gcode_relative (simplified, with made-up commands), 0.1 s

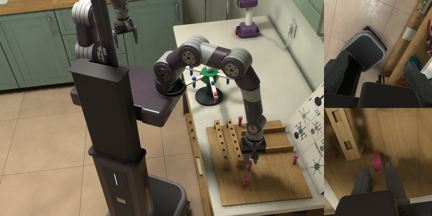R 16 -559 87, 0 1 -100, 42 -91 0, 26. L 412 219 274, 0 0 -100, 64 -77 0, 94. Base. Camera -1031 -707 1363, 65 34 -68, 40 -91 -7

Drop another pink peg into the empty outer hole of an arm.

T1 G91 G1 X0.3 Y0.3 Z-4.8
